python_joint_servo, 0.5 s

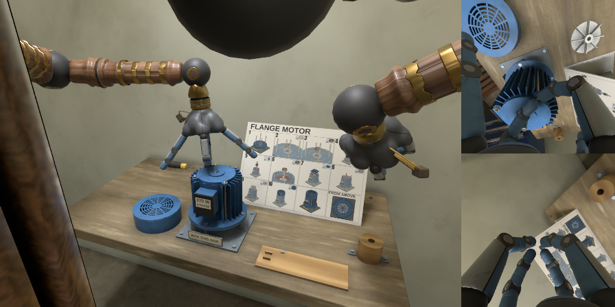R joints 73 103 -130 146 4 -75 11, 579 -412 288, 78 -26 -57, 12 95 -27, 19, tips 0 -19 179, 19 0 178, 0 19 178, -20 0 178. L joints 39 74 -97 113 75 -85 -79, 582 58 190, -3 -10 -99, 90 43 -7, 8, tips 0 14 160, 142 0 162, 0 -13 159, -144 0 159. Torso joints 418. Base. Camera -138 -316 569, 85 35 -39, 37 -93 -2
right.servo_j([1.273, 1.805, -2.274, 2.542, 0.077, -1.314, 0.192])
right.gripper.move(0.019)
right.move_thumb(0.000, -0.019, 0.179)
right.move_index(0.019, 0.000, 0.178)
right.move_middle(0.000, 0.019, 0.178)
right.move_ring(-0.020, 0.000, 0.178)
left.servo_j([0.673, 1.289, -1.695, 1.965, 1.312, -1.478, -1.387])
left.gripper.move(0.008)
left.move_thumb(0.000, 0.014, 0.160)
left.move_index(0.142, 0.000, 0.162)
left.move_middle(0.000, -0.013, 0.159)
left.move_ring(-0.144, 0.000, 0.159)
torso.move(0.418)
base.move(0.000, 0.000, 0.000)

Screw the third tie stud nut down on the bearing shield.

right.servo_j([1.274, 1.806, -2.273, 2.543, 0.078, -1.314, 0.192])
left.servo_j([0.651, 1.279, -1.679, 1.949, 1.309, -1.528, -1.126])
left.gripper.move(0.017)
left.move_thumb(0.000, 0.018, 0.162)
left.move_index(0.146, 0.000, 0.158)
left.move_middle(0.000, -0.018, 0.163)
left.move_ring(-0.146, 0.000, 0.157)
base.move(0.000, 0.000, 0.001)
